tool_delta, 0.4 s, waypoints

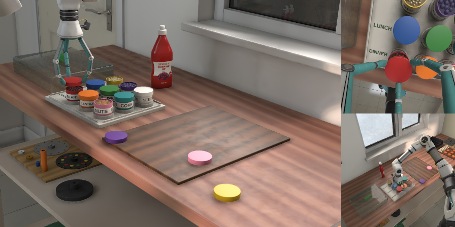R -320 574 1728, 0 100 -1, 42 -1 -91, 61, tips 0 -36 199, 33 19 200, -32 19 199. Base. Camera 1603, 1 37 93, 100 -2 0

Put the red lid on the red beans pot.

R512492516489489500486t500508499i488494498m511495498 B500500500
